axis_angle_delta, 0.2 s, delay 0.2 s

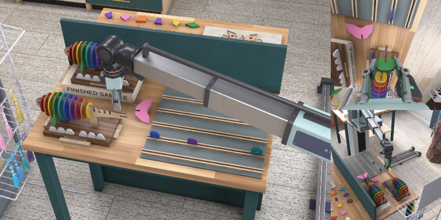R 938 -235 165, 0 1 -100, -21 98 1, 44. Base. Camera 412 955 1384, 20 -68 -70, -97 -25 -4

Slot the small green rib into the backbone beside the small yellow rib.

position: 9.1 0.0 0.6; rotation: -0.01 -0.03 -1.00 12.1; gripper: 3.4
base: 0.0 0.0 0.0
